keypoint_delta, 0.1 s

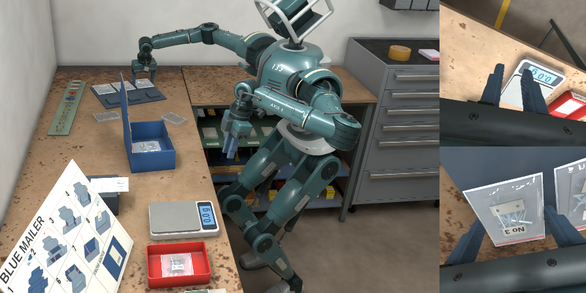R -320 887 2142, -11 96 24, -89 1 -45, 81. L 74 741 1263, -19 98 -8, 39 0 -92, 24. Base. Camera 913, 3 50 87, 100 -6 0

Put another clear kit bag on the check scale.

R499467500497500498505500502 L500500500 B500500500
